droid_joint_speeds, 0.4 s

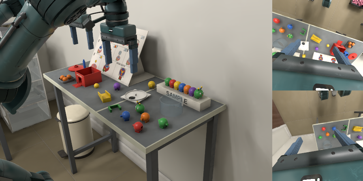R joints -21 132 34 110 -51 83 -143, 388 -282 304, 0 0 -100, 0 100 0, 110. L joints 112 22 -92 85 -71 98 -117, 473 73 287, 0 0 -100, 0 100 0, 110. Torso joints 364. Base. Camera -73 -882 574, 59 68 -43, 74 -67 -5

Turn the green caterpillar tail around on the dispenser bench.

[0.00, 0.00, 0.00, 0.00, 0.00, 0.00, 0.00, 0.00, 0.00, 0.00, 0.00, 0.01, 0.00, 0.00, 0.00, 0.00, 0.000, 0.065, 0.010, -0.342]
